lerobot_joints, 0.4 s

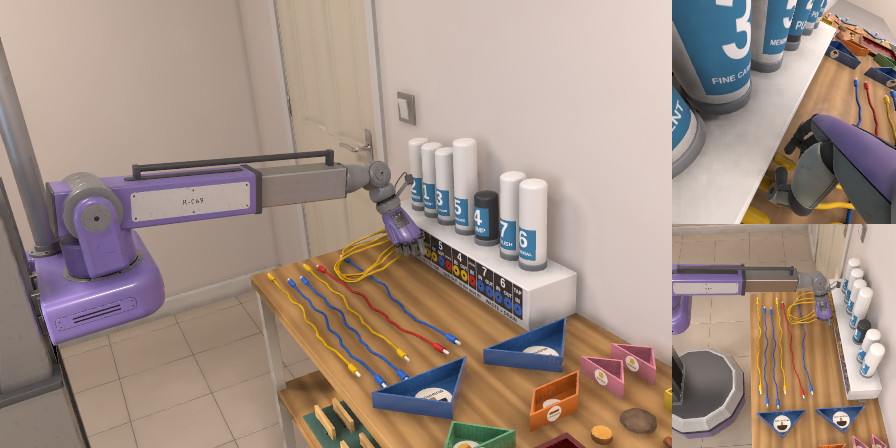R joints -3 81 204 -24 -71 107, 792 -15 33, 27 26 -93, -1 -96 -27, 5, tips 17 30 105, 18 66 105, 7 34 76, -8 29 70, -17 30 61. Torso joints 707. Base. Camera -2 -1341 767, 37 85 -38, 89 -44 -11
{"j1.pos": -3.3, "j2.pos": 80.7, "j3.pos": 204.0, "j4.pos": -23.8, "j5.pos": -70.5, "j6.pos": 106.9, "grip.pos": 5, "thumb_x.pos": 16.9, "thumb_y.pos": 29.7, "thumb_z.pos": 104.6, "index_x.pos": 17.8, "index_y.pos": 65.8, "index_z.pos": 104.9, "middle_x.pos": 6.7, "middle_y.pos": 33.5, "middle_z.pos": 76.2, "ring_x.pos": -7.8, "ring_y.pos": 28.8, "ring_z.pos": 70.1, "little_x.pos": -17.1, "little_y.pos": 30.0, "little_z.pos": 61.5, "t1.pos": 706.8, "forward.pos": 0.0, "left.pos": 0.0, "turn_left.pos": 0.0}

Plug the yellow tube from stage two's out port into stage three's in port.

{"j1.pos": -5.0, "j2.pos": 80.5, "j3.pos": 207.3, "j4.pos": -28.5, "j5.pos": -75.3, "j6.pos": 107.3, "grip.pos": 4, "thumb_x.pos": 17.5, "thumb_y.pos": 30.9, "thumb_z.pos": 103.7, "index_x.pos": 18.1, "index_y.pos": 65.0, "index_z.pos": 104.6, "middle_x.pos": 6.7, "middle_y.pos": 35.0, "middle_z.pos": 85.3, "ring_x.pos": -8.6, "ring_y.pos": 31.5, "ring_z.pos": 76.7, "little_x.pos": -17.7, "little_y.pos": 32.1, "little_z.pos": 70.5, "t1.pos": 706.8, "forward.pos": 0.0, "left.pos": 0.0, "turn_left.pos": 0.0}
